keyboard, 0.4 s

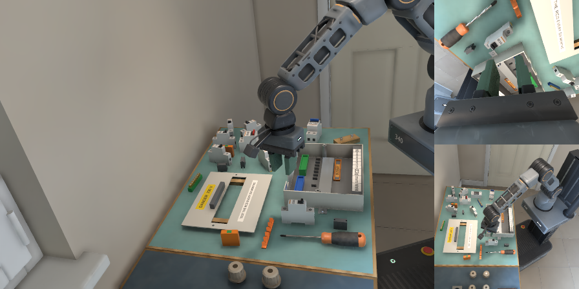R 82 525 789, 1 100 0, -79 1 62, 28. Base. Camera 703, -8 49 87, 99 16 0

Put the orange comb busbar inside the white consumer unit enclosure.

> a41 f88 s28 q13
